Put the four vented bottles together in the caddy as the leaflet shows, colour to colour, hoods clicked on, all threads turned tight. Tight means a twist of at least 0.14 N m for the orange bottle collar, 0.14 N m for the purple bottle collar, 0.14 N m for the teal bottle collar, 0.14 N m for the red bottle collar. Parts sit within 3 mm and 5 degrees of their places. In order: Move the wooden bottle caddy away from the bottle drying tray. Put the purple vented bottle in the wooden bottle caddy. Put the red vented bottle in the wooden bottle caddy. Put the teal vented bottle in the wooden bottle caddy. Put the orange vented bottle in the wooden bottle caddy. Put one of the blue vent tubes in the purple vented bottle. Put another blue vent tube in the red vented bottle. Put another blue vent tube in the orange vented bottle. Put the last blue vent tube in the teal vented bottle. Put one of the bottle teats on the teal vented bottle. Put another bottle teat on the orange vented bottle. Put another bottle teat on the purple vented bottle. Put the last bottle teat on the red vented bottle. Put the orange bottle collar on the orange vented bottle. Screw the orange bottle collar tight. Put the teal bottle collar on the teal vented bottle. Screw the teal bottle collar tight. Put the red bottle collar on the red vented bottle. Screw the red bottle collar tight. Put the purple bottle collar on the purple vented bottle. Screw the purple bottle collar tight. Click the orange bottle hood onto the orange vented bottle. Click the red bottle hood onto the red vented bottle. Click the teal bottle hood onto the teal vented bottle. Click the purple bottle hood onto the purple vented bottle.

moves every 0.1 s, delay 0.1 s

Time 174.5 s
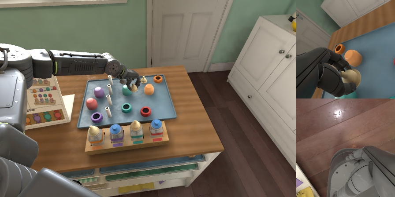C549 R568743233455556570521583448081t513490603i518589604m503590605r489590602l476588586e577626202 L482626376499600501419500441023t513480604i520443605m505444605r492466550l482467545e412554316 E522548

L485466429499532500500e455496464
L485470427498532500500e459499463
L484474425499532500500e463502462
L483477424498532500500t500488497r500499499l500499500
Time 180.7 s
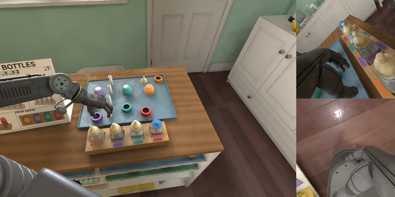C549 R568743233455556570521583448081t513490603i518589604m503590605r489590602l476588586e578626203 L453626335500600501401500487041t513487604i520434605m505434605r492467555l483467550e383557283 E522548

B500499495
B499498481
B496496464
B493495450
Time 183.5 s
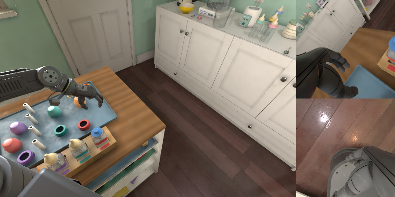C549 R568743234455556570521583448081t513490603i518589604m503590605r489590602l476588586e578626203 L437623350500600500410500457041t513487604i520434605m505434605r492467555l482467550e382557280 E522548

L436503554501465500500
L436505554501465501500
L437508554501465501500
L437511553501465501500
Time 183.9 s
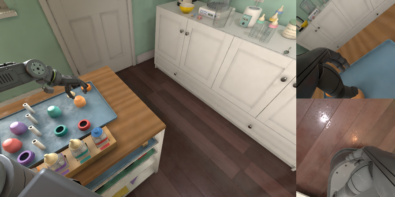C549 R568743233455556570521583448081t513490603i518589604m503590605r489590602l476588586e578626203 L416625368501600499434500425041t513487604i520434605m505434605r492467555l483467550e384557284 E522548

L439516552501465501500
L442520549501466501500
L454523539501472501500e522507535
L468523527501478502500
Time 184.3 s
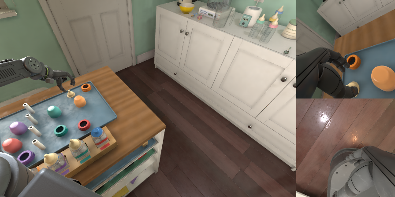C549 R568743233455556570521583448081t513490603i518589604m503590605r489590602l476588586e578626202 L397631384502600499467499406041t513487604i520434605m505434605r492467555l483467550e390559295 E522548

L482515515502486502500
L491508507
L497502502
hold
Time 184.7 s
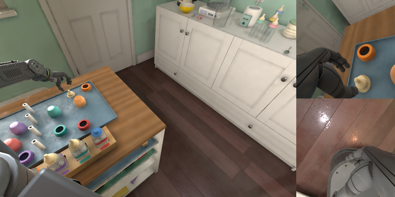C549 R568743233455556570521583448081t513490603i518589604m503590605r489590602l476588586e578626202 L392635389501600500478500402041t513487604i520434605m505434605r492467555l482467550e394560300 E522548

L500499499500500501500
hold
L501499499
L501504499
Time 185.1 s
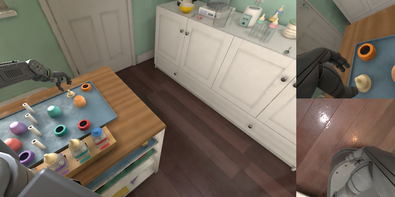C549 R568743233455556570521583448081t513490603i518589604m503590605r489590602l476588586e578626202 L392635389500600500478500402041t513487604i520434605m505434605r492467555l483467550e394560300 E522548

L502513499
L502521498
L502527498
L501526499
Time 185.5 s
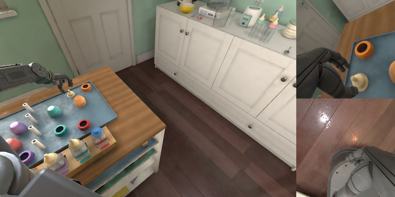C549 R568743233455556570521583448081t513490603i518589604m503590605r489590602l476588586e578626202 L393641389500600500478500402041t513487604i520434605m505434605r492467555l482467550e396563302 E522548

L501523499
L501516499
hold
L500503498
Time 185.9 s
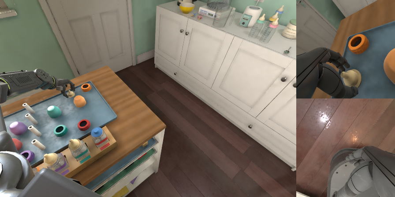C549 R568743233455556570521583448081t513490603i518589604m503590605r489590602l476588586e578626202 L393648388500600500478500402041t513487604i520434605m505434605r492467555l482467550e398567303 E522548

hold
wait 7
L501498499t500494500i500506500m500506500
Lt500489500i500511500m500511500
Lt500488500i500512500m500512500
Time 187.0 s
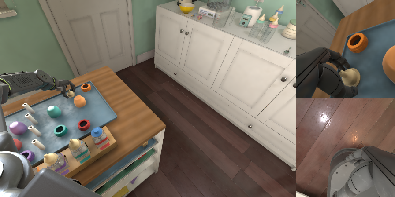C549 R568743233455556570521583448081t513490603i518589604m503590605r489590602l476588586e578626202 L393648388500600500478500402035t513485605i520437605m505437605r492467555l482467550e398567303 E522548

Lt500489500i499511500m500511500
Lt500498499i499500499m500500499
L500499498t501492498i499501499m500501498r499499498l500500499
Lt502487496i499502498m500503497r500500497l500500498
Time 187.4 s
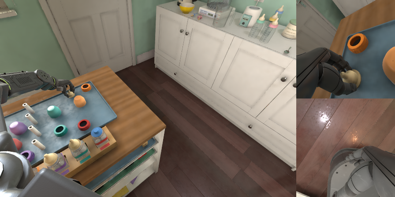C549 R568743233455556570521583448081t513490603i518589604m503590605r489590602l476588586e578626202 L393648388500600500478500402026t512481605i520443606m505443606r492467555l482467550e398567303 E522548

Lt501489497i499504499
L501491498500503500500t501488497i499508498m500508498r500500498l500500498
L503476496500508500500r500500498l500500498
L511462487500515500500r500500498
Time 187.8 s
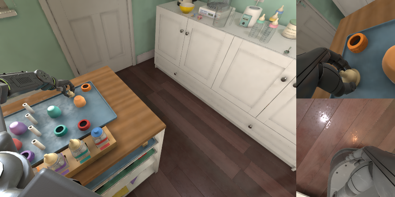C549 R568743233455556570521583448081t513490603i518589604m503590605r489590602l476588586e578626202 L393647388500600500476500403024t513479604i520443605m505442605r492466552l482467547e397566302 E522548

L522452474500523500500r500500498l501499498
L532450460500530500500
L539452451500533500500i499506499r500500498l500499498
L544458446500535500500
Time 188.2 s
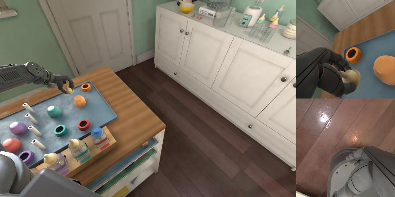C549 R568743233455556570521583448081t513490603i518589604m503590605r489590602l476588586e578626202 L400632380499600500452500412023t513479604i520443605m505443605r492466550l483466545e387558290 E522548

L546464443500535499500
L548469441499535499500r500499499l500499499
L549472439499535499500
L550475439499535499500e492499473
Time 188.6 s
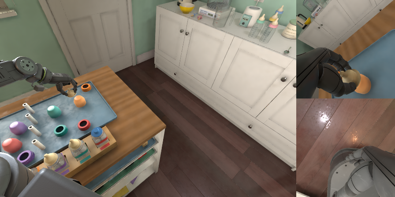C549 R568743233455556570521583448081t513490603i518589604m503590605r489590602l476588586e578626202 L415620361499600501422500438023t513479604i520443606m505443605r492466548l482465544e381555277 E522548

Re498500501 L550478438499535499500e493502477
L551481438499535499500t500488497r499499499
L551483437498535500500
L551486438498535500500
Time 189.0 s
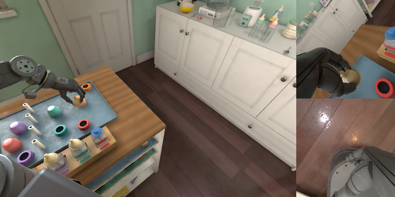C549 R568743234455556570521583448081t513490603i518589604m503590605r489590602l476588586e578626203 L431613341499600502404500473023t512479604i520443606m505443606r492465548l482465543e379556270 E522548

L550489438498534500500
L544495445499531499500
L535502456499525499500
L524505470499518499500
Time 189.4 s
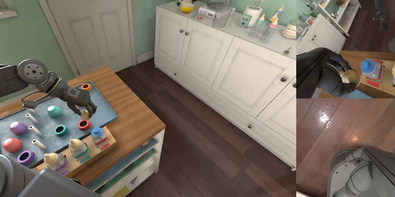C549 R568743234455556570521583448081t513490603i518589604m503590605r489590602l476588586e578626203 L447610322499600501401499510023t512479604i520443606m505443606r491465547l482465543e379555270 E522548

L514504483
hold
hold
hold
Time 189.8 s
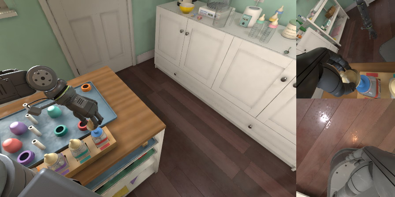C549 R568743234455556570521583448081t513490603i518589604m503590605r489590602l476588586e578626203 L451612316500600501402500522023t512479604i520443606m505443606r491465547l482465543e379555271 E522548

hold
L500500499
hold
L500503500499500499500
L501508501498500498500
L501517501
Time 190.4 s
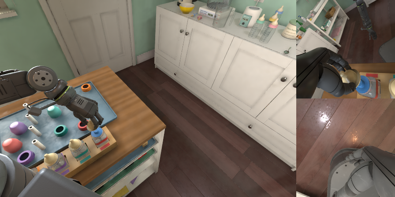C549 R568743234455556570521583448081t513490603i518589604m503590605r489590602l476588586e578626203 L451612316500600500402500522023t512479604i520443606m505443606r491465547l482465543e379555272 E522548

L501527500
L500529500
L500525499
L500517499
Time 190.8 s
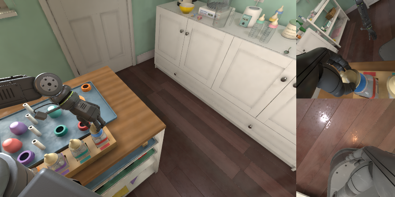C549 R568743233455556570521583448081t513490603i518589604m503590605r489590602l476588586e578626203 L451621316502600498403502522023t512479604i520443606m505443606r491465547l482465543e380556275 E522548

hold
Lt502488497r500499499
hold
hold
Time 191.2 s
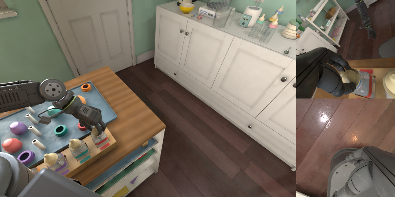C549 R568743234455556570521583448081t513490603i518589604m503590605r489590602l476588586e578626203 L451624316502600499402502522023t512479604i520443606m505443606r491464547l482465543e380556276 E522548

Lt501494499i500503499m500504499
Lt499500500i500501500m500501500r500501500
Lt500501500i500499500m500499500
Lt500501500i500498500m500498500
Lt500501500i500497500m500497500
Lt500502500i500497500m500497500
Lt500508500i500491500m500492500r500500501l500502502
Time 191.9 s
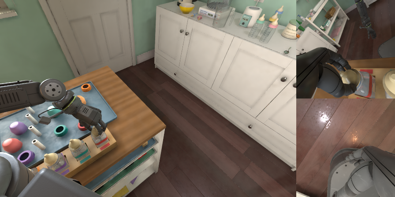C549 R568743234455556570521583448081t513490603i518589604m503590605r489590602l476588586e578626203 L451624316502600499402502522029t512482605i521440606m505440606r492465547l482465543e380556275 E522548

L501499499t500513500i499487500m500487500r500501505l500501502
Lt500516500i499484500m500484500r500501504l500502505
Lt501511500l500500503
Lm500495499r500499503l500500502
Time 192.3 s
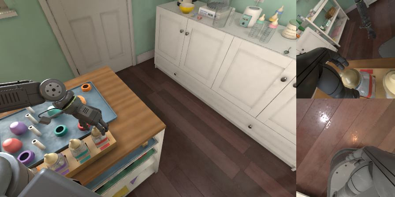C549 R568743234455556570521583448081t513490603i518589604m503590605r489590602l476588586e578626203 L452624316502600499402502522061t512497605i520424606m505424606r492466551l482467547e380556276 E522548

Lr500500503l500500501
Lr500499503l500500501
Lr500500502l500500501
L499491501500499500500l501500501
L498478503500496500500e498502489
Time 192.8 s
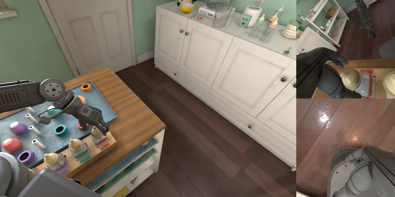C549 R568743234455556570521583448081t513490603i518589604m503590605r489590602l476588586e578626203 L452624316502600499402502522064t513499605i520422606m505423605r492465555l481466548e380556275 E522548

L492470515500488500500r500501501
L483472535500477500500l500500501
L474481554500468500500
L468491565500463500500
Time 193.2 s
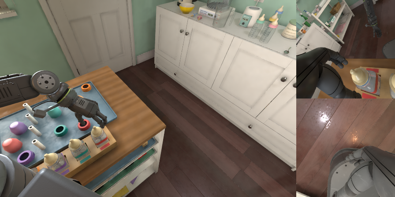C549 R568743234455556570521583448081t513490603i518589604m503590605r489590602l476588586e578626203 L448615324502600499400502506064t513499605i520422606m505423605r492466556l482467549e379556273 E522548

L466498570501461501500l500501500
L465503571501460501500
L466507571501460501500
L466509570501460501500
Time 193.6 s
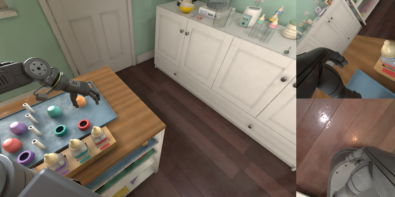C549 R568743233455556570521583448081t513490603i518589604m503590605r489590602l476588586e578626203 L437615347502600499408501462064t513499605i520422606m505423605r492467556l482467550e381556278 E522548

L466512570501461501500
L466515570501460501500
L466518569501460502500
L466520568501460502500
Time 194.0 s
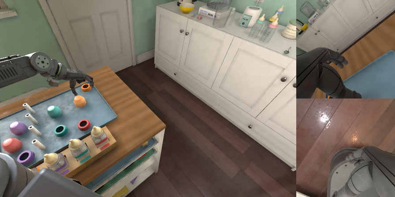C549 R568743233455556570521583448081t513490603i518589604m503590605r489590602l476588586e578626203 L426619371502600499434500425064t513499605i520422606m505423605r492467556l482468550e386557289 E522548

L467524566502461502500e529508545
L469529563502461502500e536509547
L474530553502465502500
L482530538502472502500
